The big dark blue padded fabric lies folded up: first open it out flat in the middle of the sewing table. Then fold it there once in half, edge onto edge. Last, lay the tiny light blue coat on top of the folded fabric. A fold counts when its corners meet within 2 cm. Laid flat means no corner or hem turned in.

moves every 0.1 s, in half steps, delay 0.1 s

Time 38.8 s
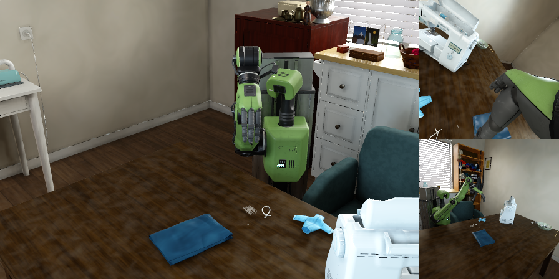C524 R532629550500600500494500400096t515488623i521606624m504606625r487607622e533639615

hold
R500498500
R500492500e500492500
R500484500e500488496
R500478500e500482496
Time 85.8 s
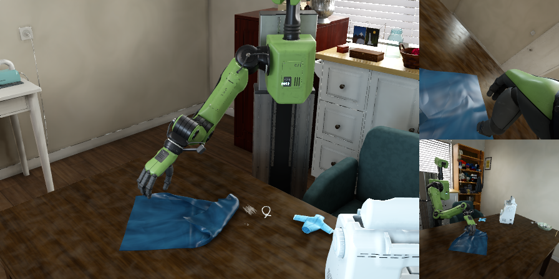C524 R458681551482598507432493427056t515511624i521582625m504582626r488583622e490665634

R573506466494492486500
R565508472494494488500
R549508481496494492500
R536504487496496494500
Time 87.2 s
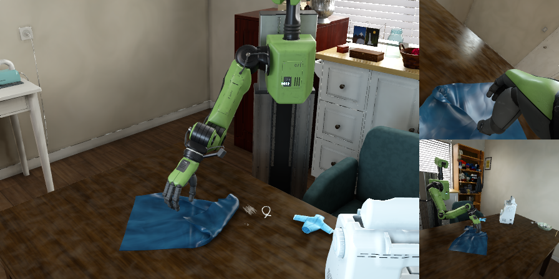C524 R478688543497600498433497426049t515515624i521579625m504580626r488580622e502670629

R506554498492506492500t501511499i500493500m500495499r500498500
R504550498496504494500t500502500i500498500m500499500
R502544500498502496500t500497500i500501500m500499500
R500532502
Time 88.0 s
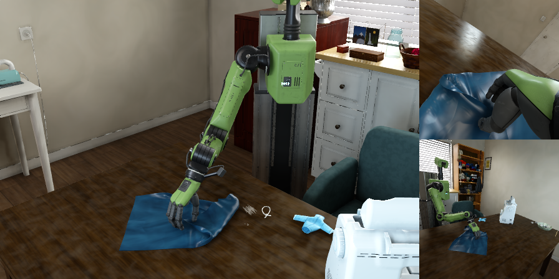C524 R480705542503600492429497430042t515518624i521576625m504576625r488576622e504675635

R504500504498500500500t500502500i500497500m500497500r500497500
R504500504496500500500i500499500m500499500r500496500
Rt500508499i500495499m500497499r500496500
R502500504498500500500t501518496i500490498m500494498r500496500
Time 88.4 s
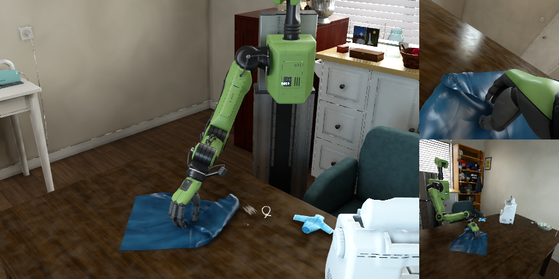C524 R481705543503599489429495430035t515522624i521572625m504572625r488571622e504676637

R504500504496500500500t502524493i499486497m500492498r500497500
R504500504494500500500t502519494i499488497m500493499r500497500
R504500506494500500500t501511496i500492498m500494499r500496500
Rt500506498i500493498m500495499r500495500
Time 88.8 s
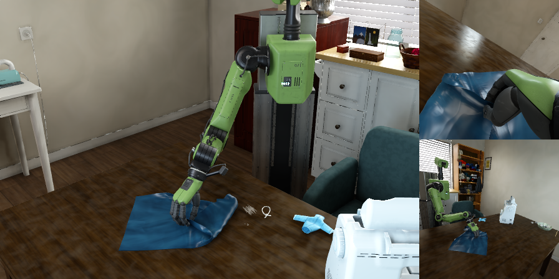C524 R481705544503599487429493430003t517544619i520559623m504565623r488566622e504677639

R502500504t500507498m500495499r500495500
R504500502t500508498i500492498m500496500r500496500
R504500504i500491497m500497500r500497500
R504498504t500509497i500489497m500497500r500497500
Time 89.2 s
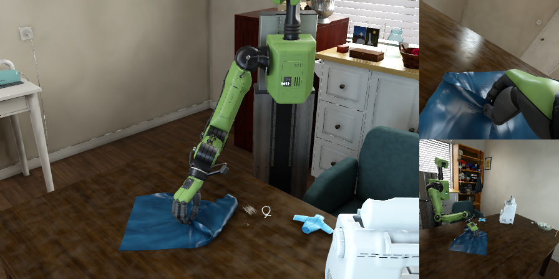C524 R482705544503599485429492430000t517545619i521559623m504559623r488560622e504678641

R504500504t500510496m500496499r500497500
Ri499488496r500497500
Rt501511495i499488496m500496499
Rr500498500
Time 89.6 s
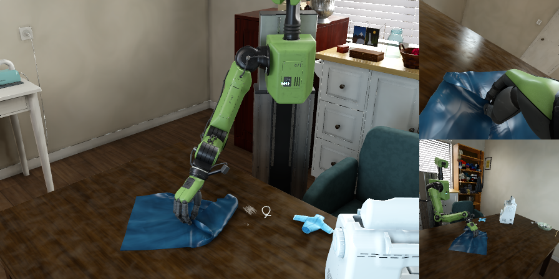C524 R482705545503599485429492430000t517545620i521558624m504557623r488557622e504678641

Rt501512495i499487496m500496499
Rm500496499r500498500
Rt501513495m500495499
R502498500t501514494i499486495r500498500
R506486498500498500500m500495498
R510474494502496502500t501515494m500495498r500498500
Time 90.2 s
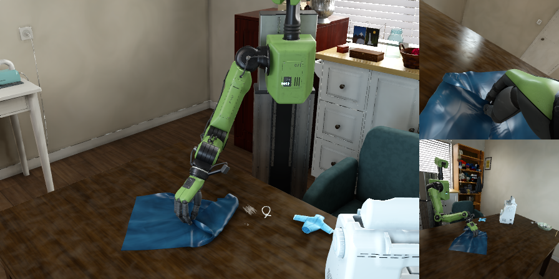C524 R483705545504599485429492430000t517545621i520557625m504555624r488553622e504678641

R516460490502494502500i500486494
R522448487502494502500i500485494m501495498
R522448487504494502500t501516493m501494498
R518456489504494502500r500499500
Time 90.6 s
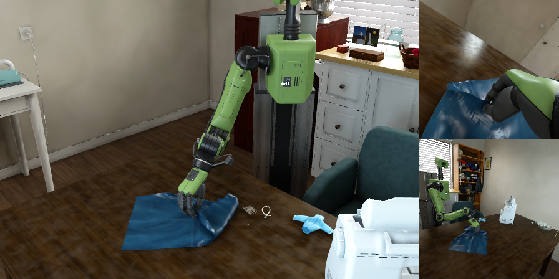C524 R486695543503599487432492427000t517545621i521557625m504555624r488552622e505677637

R512476494i499484494
R504494498500498500500m500494497
hold
R500500500t501517492
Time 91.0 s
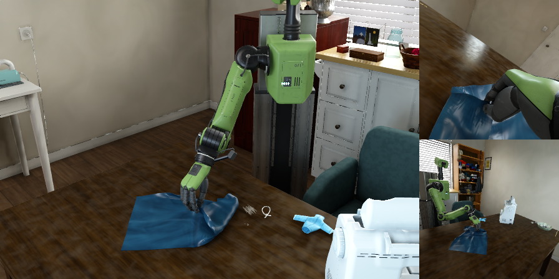C524 R488691542503599488434493425000t517545622i521557626m504554625r488551622e506675634

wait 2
R508486496500498500500t502523488i498480491m501492496r500499500
R520470489502494500500t502525487i498479491m501491496
R535456479502488500500
R547452473504484500500t502525486
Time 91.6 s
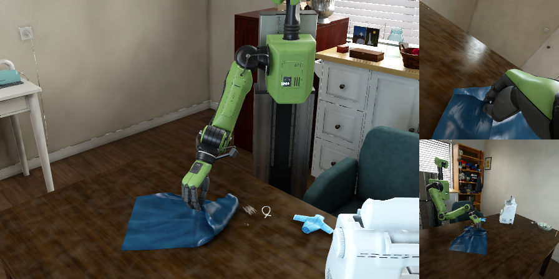C524 R490688541503599489436493424000t517546622i523556626m505554624r488550622e507674632

R557462466504480498500t503525486i495480491m500491496r500499500
R565478462504476498500
R569490460502476498500
R569500460502476498500t504525486m501490495r500499500
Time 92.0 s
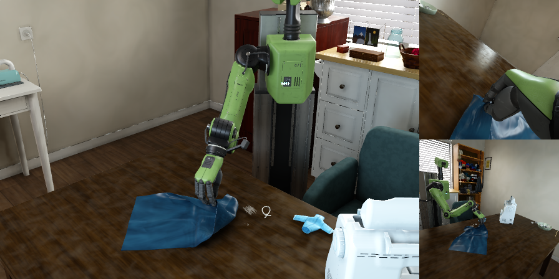C524 R502680534505600492448496415000t515547621i523554625m504553625r488549622e515670622

R567520462502478498500
R561538466502480498500t505525486
R553552470502482498500
R545560475502484500500
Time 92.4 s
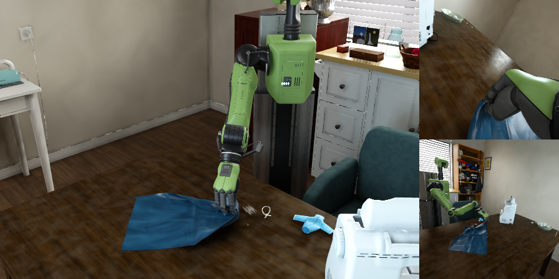C524 R516684526508600495463499407000t514547621i523554625m504554625r488548622e524668617

R535560481502488500500
R526554487500492500500
R516544492500494500500
R510532496t505524487i497481491m500490495
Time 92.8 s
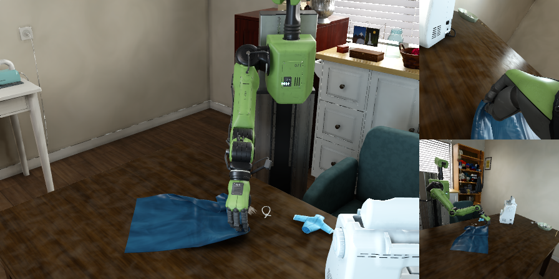C524 R524696522509600498472500404000t514548621i523554625m504554625r488548622e529669617

R506516498t503516492i497486494m500493497r499502500
R504508500t502501500i498496498m500500499r499507500
R506504502t502485503i500507500m500508500r500512500
R512506502498500498500t502487503i500504500m501504500r500508500
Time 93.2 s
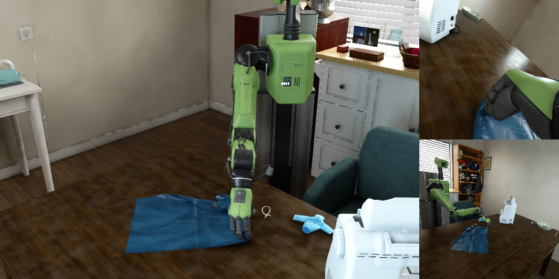C524 R525701521509600498473500404000t513547621i521554626m504555625r487551622e530670617

R520506501498500496500t502480502i500512500m501511500r500511500
R528504499500500494500t500493501i500504500m500503500r500504500
R536502495498500492500t500491500i500509500m500508500r500509500
R542500493498500490500t500498500i500503500m500503500r500504500
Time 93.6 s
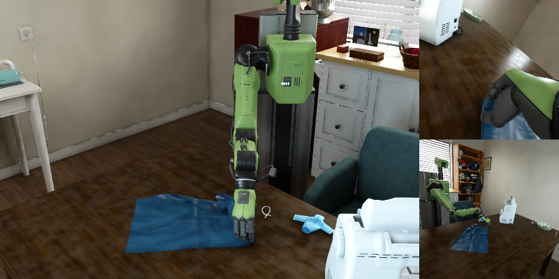C524 R530702521512599497474500404021t515528625i521564625m504564625r487563622e532671618

R544498493498500490500t500494500i500507500m500507500r500508500
R544488491498500490500t500498500i500502500m500503500r500503500
R538462493498500492500t500494500i500506500m500506500r500507500
R528434499496498494500t500497500i500503500m500503500r500503500
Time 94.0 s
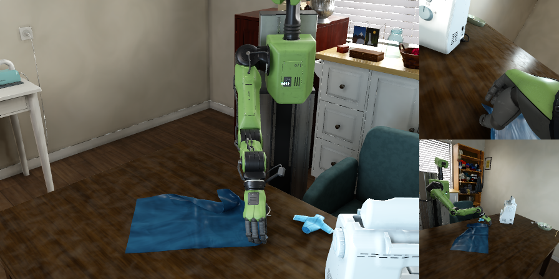C524 R539702519519598495473500404031t515524625i521570625m504570625r487571622e537670617

R506424516496496502500t500494500i500506500m500506500r500506500
R483430536494492510500t500497500i500503500m500503500r500502500
R467444551494490516500t500495500i500505500m500505500r500504500
R460454559493490518500i500503500m500502500
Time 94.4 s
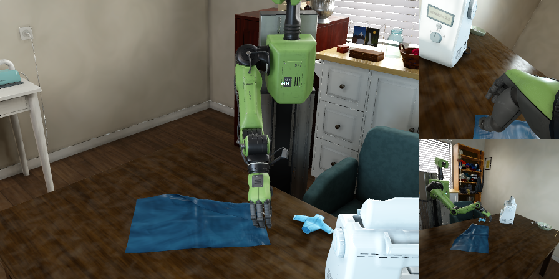C524 R540687522517598492476496403042t515518625i521576626m504576625r487576622e538670617

R454468563495490522500t500496500i500503500m500503500r500504500
R448480566497490524500t500497500i500503500m500503500r500503500
R444490564497492526500t500497500r500503500
R440496562497494526500i500502500m500502500
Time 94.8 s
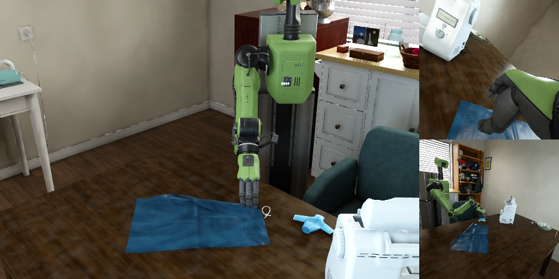C524 R530679536502599488485489402050t515514625i521579626m504580625r487580622e532676625

R438498558499496526500t500498500
R438498556499498526500i500501500m500501500r500501500
R441500550499498524500i500501500m500501500
R449500541501498520500
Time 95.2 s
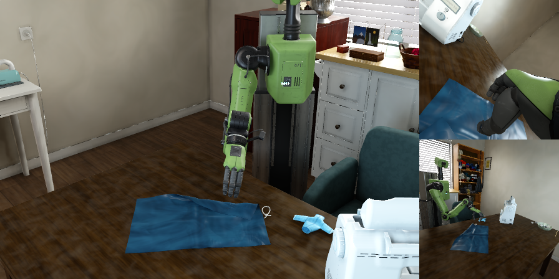C524 R516678549483598485491484402054t515512625i521581626m504581625r487582622e523682635

R461500531500500516500
R473500521500500512500
R486500510
hold
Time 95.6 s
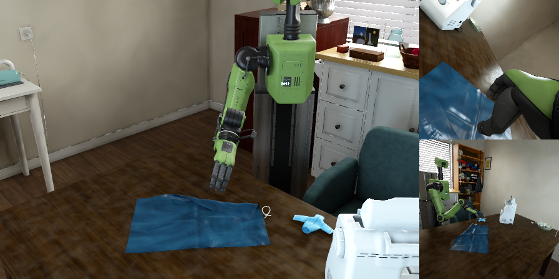C524 R507678556471595485494482402055t515512625i521582626m504582625r487582622e515683642

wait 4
R498500500
hold
hold
hold
R484500494502506500500t500499500i500501500m500501500r500501500
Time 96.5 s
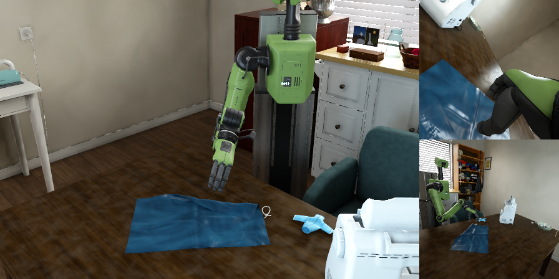C524 R506678556470594485494483402055t515512625i521582626m504582625r487582622e514683642

R466502487504512500500t500497500i500503500m500502500r500503500
R445504480506518498500m500502500
R433506476506522498500t500497500i500503500m500503500r500503500
R425510474506524496500
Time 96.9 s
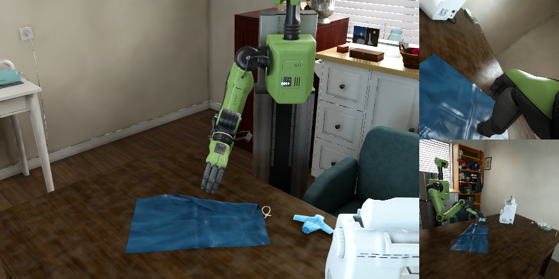C524 R499679554470595490486486402059t515510625i521584626m504584625r487585622e510680640

R423516474508526496500t500497500i500502500m500503500r500503500
R425522474508524496500
R427526476506522496500t501497500i500502500m500503500r500502500
R431534478504522494500i500502500m500502500
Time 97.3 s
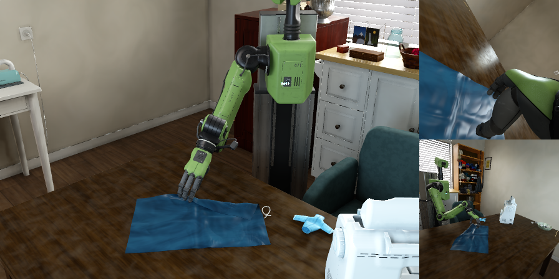C524 R483682549473596501467492406065t514507625i521587626m504587625r487588622e503674634

R437542480502520494500t500498500i500502500m500502500r501502500
R446554484502518494500
R458562487500514494500r500501500
R478562493498506496500
